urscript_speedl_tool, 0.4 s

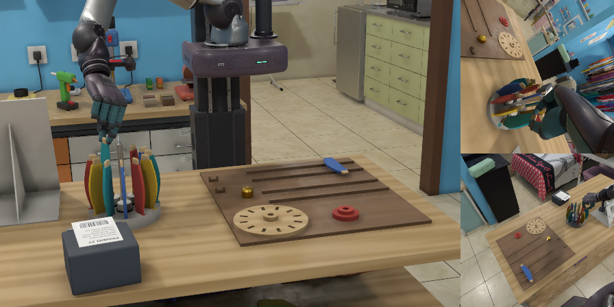R -281 391 1370, -20 95 -23, 66 -4 -75, 4, tips 16 32 124, 16 58 126, 7 44 65, -10 42 58, -22 41 53. Base. Camera 561, -1 30 95, 100 3 0

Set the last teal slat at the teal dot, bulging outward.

speedl(in_tool([0.000, 0.000, 0.000, 0.00, 0.00, 0.00]), a=5)
rq_move(255)
set_thumb([0.000, 0.000, 0.000])
set_index([0.000, 0.000, 0.000])
set_middle([0.000, 0.000, 0.000])
set_ring([0.000, 0.000, 0.000])
set_little([0.000, 0.000, 0.000])
set_base([0.000, 0.000, 0.000])
